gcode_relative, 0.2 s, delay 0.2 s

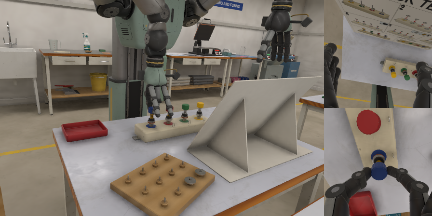R 383 -227 111, 0 0 -100, 96 -27 0, 22, tips 0 -19 145, 23 104 128, 0 21 147, -23 104 128. L 620 93 313, 0 0 -100, 0 -100 0, 126, tips 0 76 145, 23 -74 147, 0 -74 147, -23 -74 147. Base. Camera 982 -713 357, -71 63 -30, 65 76 7

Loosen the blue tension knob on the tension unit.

T1 G91 G1 X0.0 Y0.0 Z0.0 A0.0 B0.0 C0.0 S55.7
T1 M100 (thumb) 0.0 -1.9 -0.4
T1 M100 (middle) 0.0 0.2 -0.3
T2 G91 G1 X0.4 Y0.1 Z-0.2
